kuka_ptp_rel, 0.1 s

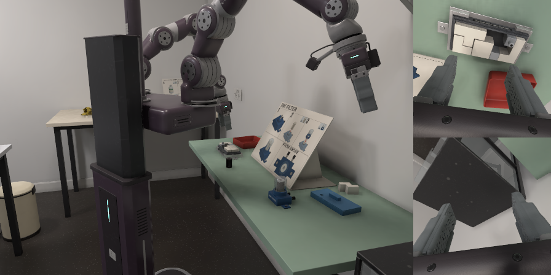R joints 88 24 10 87 -1 37 -20, 79 -705 1172, 1 -37 -93, 92 36 -14, 74. L joints -17 44 12 105 0 7 -10, 473 64 948, 20 -6 -98, 44 90 4, 63. Torso joints 812. Base. Camera -666 -948 1284, 68 69 -25, 71 -71 -1

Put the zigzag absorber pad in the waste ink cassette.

R: PTP_REL {A1 -3.16, A2 -0.54, A3 0.40, A4 0.78, A5 -0.06, A6 -0.41, A7 -3.94}
L: PTP_REL {A1 2.55, A2 -2.31, A3 -0.31, A4 1.20, A5 0.33, A6 -0.30, A7 -0.47}
